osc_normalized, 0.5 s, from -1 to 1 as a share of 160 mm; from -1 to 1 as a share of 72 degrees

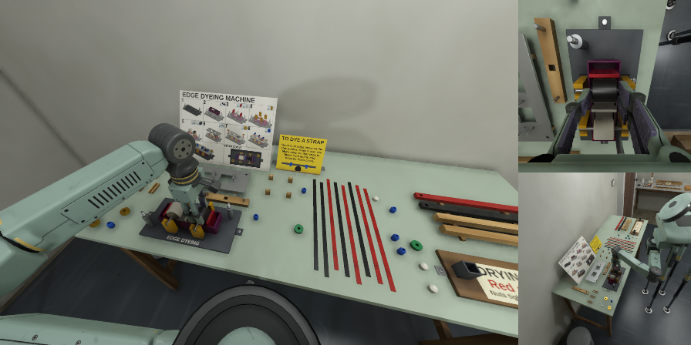R 573 118 88, 0 0 -100, -94 35 0, 44. Base. Camera 237 -12 552, 71 -11 -70, -15 -99 0

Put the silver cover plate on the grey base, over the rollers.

[0.012, -0.002, 0.120, 0.000, 0.000, 0.000, -0.47, 0.000, 0.000, 0.000]
